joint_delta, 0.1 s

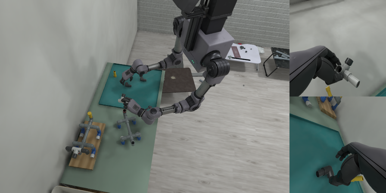R joints -8 1 98 -4 -52 -11, 440 -300 77, 3 -20 -98, 99 16 0, 61, tips 15 9 125, 24 85 126, 5 85 125, -11 40 66, -27 38 59. L joints 6 -2 95 91 -52 -80, 550 24 270, 51 -72 -46, -32 34 -88, 20, tips 14 -28 124, 22 -65 125, 5 -63 125, -12 -43 56, -28 -40 50. Torso joints 586. Base. Camera 719 776 1428, -23 -53 -82, -93 35 3

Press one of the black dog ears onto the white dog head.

R505507469505527503491t500505500i500496500m500496500r500500500l500500500 L500500500500500500485t503481494i499511497m500509496r500501500l500500500 B500500500
